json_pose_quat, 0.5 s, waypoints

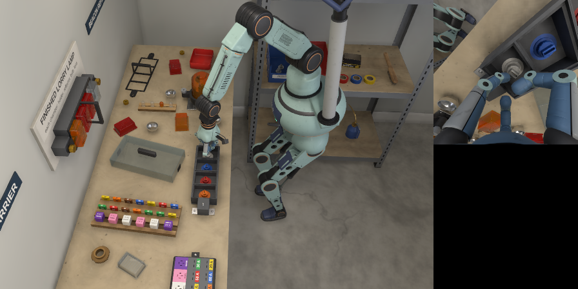R 402 228 44, 0 0 -100, 98 20 0, 10, tips 0 1 146, 17 10 108, -16 9 109. Base. Camera 506 1306 1323, -8 -65 -76, -99 12 0
{"arm": {"position": [0.402, 0.228, 0.044], "rotation": [0.001, 0.633, 0.774, -0.002], "gripper": 0.010, "thumb": [0.000, 0.001, 0.146], "index": [0.017, 0.010, 0.108], "middle": [-0.016, 0.009, 0.109]}, "base": [0.000, 0.000, 0.000]}

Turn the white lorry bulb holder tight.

{"arm": {"position": [0.399, 0.239, 0.041], "rotation": [0.001, 0.617, 0.787, -0.002], "gripper": 0.009, "thumb": [0.000, 0.000, 0.147], "index": [0.016, 0.010, 0.109]}}
